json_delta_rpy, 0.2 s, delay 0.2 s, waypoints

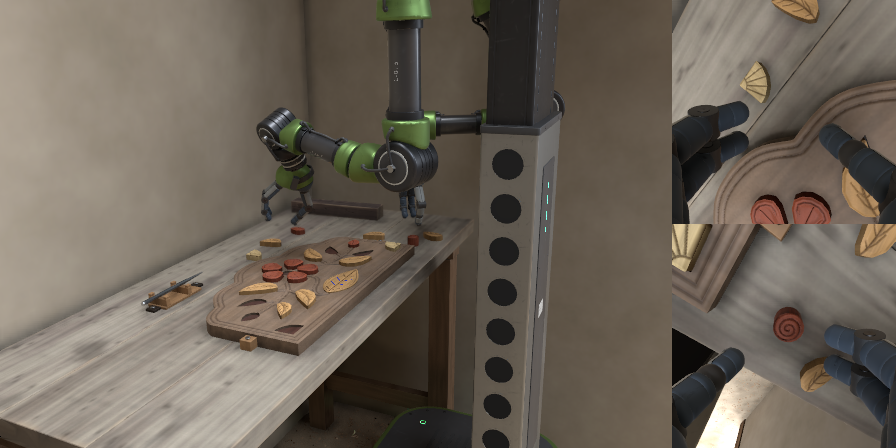R 173 -116 72, 0 0 -100, 65 -76 0, 55, tips 0 -37 145, 12 36 147, -12 35 147. L 430 115 107, 41 -6 -91, -78 -54 -31, 48, tips 0 33 145, 12 -32 146, -12 -32 146. Base. Camera -422 1434 560, 45 -84 -29, -89 -46 -3

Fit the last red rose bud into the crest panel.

{"right": {"position": {"x": 0.1, "y": -0.4, "z": -0.6}, "rotation": {"roll": -0.2, "pitch": -0.3, "yaw": 0.0}, "thumb": {"thumb_x": 0.0, "thumb_y": -0.3, "thumb_z": 0.0}, "index": {"index_x": 0.0, "index_y": 1.0, "index_z": 0.6}, "middle": {"middle_x": 0.0, "middle_y": 0.1, "middle_z": -0.1}}, "left": {"position": {"x": 27.1, "y": -66.5, "z": -16.6}, "rotation": {"roll": -0.8, "pitch": 17.0, "yaw": 14.2}, "thumb": {"thumb_x": 0.0, "thumb_y": -0.1, "thumb_z": 0.0}, "index": {"index_x": 0.0, "index_y": 0.1, "index_z": 0.0}, "middle": {"middle_x": 0.0, "middle_y": 0.1, "middle_z": 0.0}}, "base": {"forward": 0.0, "left": 0.6, "turn_left": 0.0}}
